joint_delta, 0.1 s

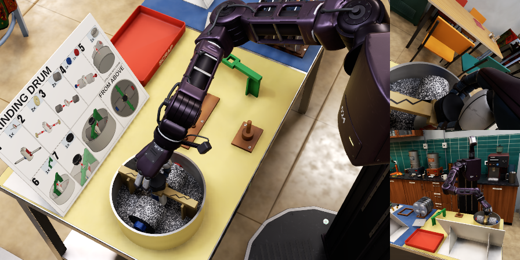R joints 58 37 -76 105 45 -59 35, 506 -38 991, -1 0 -100, 82 57 0, 40, tips 13 13 104, 20 65 105, 5 66 105, -8 34 52, -17 33 47. Torso joints 799. Base. Camera 468 514 2060, -5 -54 -84, -99 11 -1

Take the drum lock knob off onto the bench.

R534512475454655579271486t502532489i498484496m500484495r500500499l500500499 B500500500
